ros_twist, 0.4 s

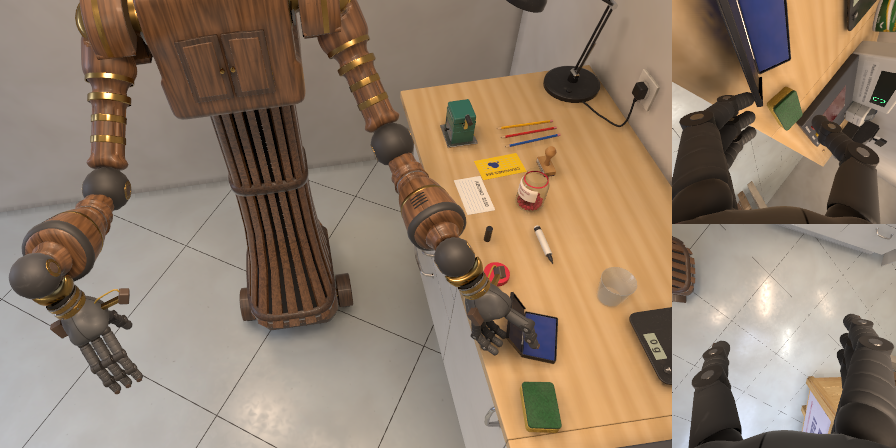R 692 -249 215, 18 31 -93, 95 19 25, 126, tips 0 -75 145, 23 74 147, 0 74 147, -23 74 147. L 740 513 106, 47 48 -74, 46 59 67, 67, tips 0 43 145, 23 -42 147, 0 -42 146, -23 -41 147. Camera 1206 167 1165, -62 2 -79, 12 99 -7

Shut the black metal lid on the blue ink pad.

right_twist: {linear: {x: 0.000, y: 0.000, z: 0.000}, angular: {x: 0.00, y: 0.00, z: 0.00}}
right_gripper: {position: 0.126}
right_thumb: {thumb_x: 0.000, thumb_y: 0.000, thumb_z: 0.000}
right_index: {index_x: 0.000, index_y: 0.000, index_z: 0.000}
right_middle: {middle_x: 0.000, middle_y: 0.000, middle_z: 0.000}
right_ring: {ring_x: 0.000, ring_y: 0.000, ring_z: 0.000}
left_twist: {linear: {x: -0.041, y: 0.008, z: -0.007}, angular: {x: 0.00, y: 0.00, z: -0.03}}
left_gripper: {position: 0.066}
left_thumb: {thumb_x: 0.000, thumb_y: 0.000, thumb_z: 0.000}
left_index: {index_x: 0.000, index_y: 0.000, index_z: 0.000}
left_middle: {middle_x: 0.000, middle_y: 0.000, middle_z: 0.000}
left_ring: {ring_x: 0.000, ring_y: 0.000, ring_z: 0.000}
